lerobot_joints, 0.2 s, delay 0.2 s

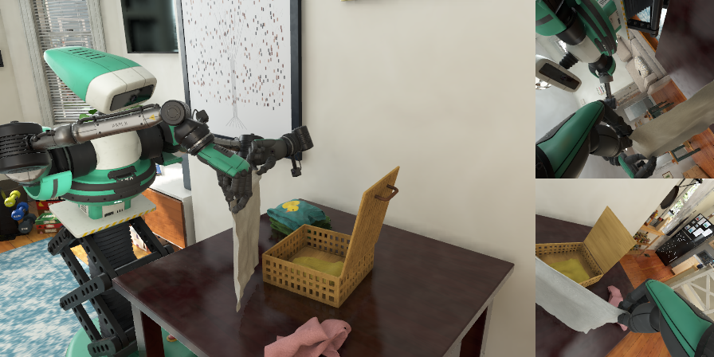R joints 129 26 -97 71 99 -63 15, 668 -44 1025, 1 0 -100, 85 53 1, 0, tips 13 42 125, 24 51 126, 3 49 127, -10 43 56, -22 42 51. L joints 66 61 -36 94 150 -78 -154, 535 166 1017, 52 -84 -17, 85 53 0, 0, tips 13 -39 125, 25 -48 125, 7 -47 125, -10 -43 56, -22 -42 51. Torso joints 141. Camera 1264 -603 1352, -63 71 -32, 75 66 -3
{"right_j1.pos": 128.7, "right_j2.pos": 25.9, "right_j3.pos": -97.4, "right_j4.pos": 71.4, "right_j5.pos": 99.3, "right_j6.pos": -63.3, "right_j7.pos": 15.1, "right_grip.pos": 0, "right_thumb_x.pos": 12.9, "right_thumb_y.pos": 41.8, "right_thumb_z.pos": 125.1, "right_index_x.pos": 24.0, "right_index_y.pos": 51.2, "right_index_z.pos": 125.9, "right_middle_x.pos": 2.6, "right_middle_y.pos": 49.2, "right_middle_z.pos": 126.7, "right_ring_x.pos": -10.1, "right_ring_y.pos": 43.1, "right_ring_z.pos": 56.0, "right_little_x.pos": -22.0, "right_little_y.pos": 42.0, "right_little_z.pos": 50.9, "left_j1.pos": 66.1, "left_j2.pos": 61.4, "left_j3.pos": -36.5, "left_j4.pos": 94.0, "left_j5.pos": 150.3, "left_j6.pos": -77.8, "left_j7.pos": -153.5, "left_grip.pos": 0, "left_thumb_x.pos": 13.0, "left_thumb_y.pos": -38.9, "left_thumb_z.pos": 125.2, "left_index_x.pos": 25.0, "left_index_y.pos": -47.6, "left_index_z.pos": 124.8, "left_middle_x.pos": 7.0, "left_middle_y.pos": -47.3, "left_middle_z.pos": 124.8, "left_ring_x.pos": -10.1, "left_ring_y.pos": -42.9, "left_ring_z.pos": 55.6, "left_little_x.pos": -22.0, "left_little_y.pos": -42.1, "left_little_z.pos": 50.8, "t1.pos": 140.9}

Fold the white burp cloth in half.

{"right_j1.pos": 128.3, "right_j2.pos": 31.8, "right_j3.pos": -99.2, "right_j4.pos": 80.9, "right_j5.pos": 97.1, "right_j6.pos": -61.0, "right_j7.pos": 19.0, "right_grip.pos": 0, "right_thumb_x.pos": 16.7, "right_thumb_y.pos": 61.8, "right_thumb_z.pos": 117.7, "right_index_x.pos": 21.1, "right_index_y.pos": 41.4, "right_index_z.pos": 121.9, "right_middle_x.pos": 4.9, "right_middle_y.pos": 38.5, "right_middle_z.pos": 120.9, "right_ring_x.pos": -10.2, "right_ring_y.pos": 43.4, "right_ring_z.pos": 55.9, "right_little_x.pos": -21.4, "right_little_y.pos": 41.2, "right_little_z.pos": 51.2, "left_j1.pos": 54.0, "left_j2.pos": 61.4, "left_j3.pos": -27.9, "left_j4.pos": 101.0, "left_j5.pos": 147.1, "left_j6.pos": -74.8, "left_j7.pos": -153.2, "left_grip.pos": 0, "left_thumb_x.pos": 16.5, "left_thumb_y.pos": -59.9, "left_thumb_z.pos": 117.3, "left_index_x.pos": 21.4, "left_index_y.pos": -39.4, "left_index_z.pos": 121.8, "left_middle_x.pos": 5.2, "left_middle_y.pos": -39.6, "left_middle_z.pos": 120.7, "left_ring_x.pos": -10.6, "left_ring_y.pos": -42.4, "left_ring_z.pos": 55.9, "left_little_x.pos": -21.6, "left_little_y.pos": -42.1, "left_little_z.pos": 50.9, "t1.pos": 139.7}
